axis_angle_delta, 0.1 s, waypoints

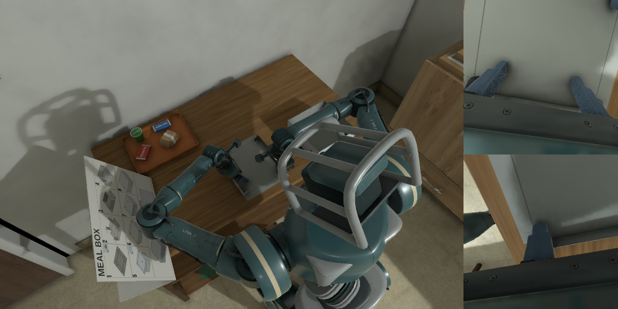R 360 -80 19, 0 0 -100, 100 2 0, 0. L 447 55 15, 1 -42 -91, -100 -1 0, 100. Base. Camera -115 317 1075, 51 -22 -83, -50 -86 -8

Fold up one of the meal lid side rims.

right position: 0.5 0.1 0.6; rotation: -0.98 -0.17 -0.08 0.8
left position: -0.1 0.1 -0.6; rotation: 0.72 0.70 -0.02 1.2; gripper: 10.0
base: 0.0 0.0 0.0
